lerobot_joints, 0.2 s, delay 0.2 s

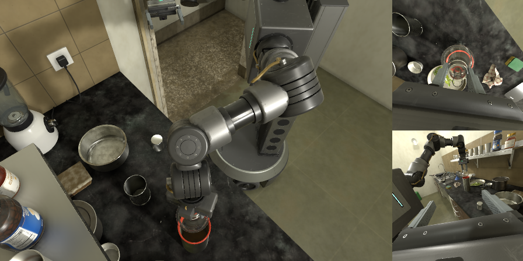R joints 65 21 -38 102 -59 30 -111, 463 34 342, -32 94 -7, 95 32 2, 110. L joints -7 129 -22 77 -70 44 152, 315 733 276, 0 -1 -100, -95 30 0, 43. Torso joints 669. Camera 289 935 967, 4 -55 -84, -100 -6 -1
{"right_j1.pos": 64.9, "right_j2.pos": 21.1, "right_j3.pos": -38.2, "right_j4.pos": 102.1, "right_j5.pos": -59.1, "right_j6.pos": 30.1, "right_j7.pos": -111.3, "right_grip.pos": 100, "left_j1.pos": -6.5, "left_j2.pos": 128.5, "left_j3.pos": -22.0, "left_j4.pos": 76.8, "left_j5.pos": -70.1, "left_j6.pos": 44.1, "left_j7.pos": 151.8, "left_grip.pos": 39, "t1.pos": 668.9}

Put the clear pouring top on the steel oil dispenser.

{"right_j1.pos": 64.9, "right_j2.pos": 21.2, "right_j3.pos": -38.2, "right_j4.pos": 102.0, "right_j5.pos": -59.1, "right_j6.pos": 30.1, "right_j7.pos": -111.4, "right_grip.pos": 100, "left_j1.pos": -9.2, "left_j2.pos": 127.8, "left_j3.pos": -23.0, "left_j4.pos": 71.0, "left_j5.pos": -70.4, "left_j6.pos": 46.0, "left_j7.pos": 155.7, "left_grip.pos": 30, "t1.pos": 669.4}
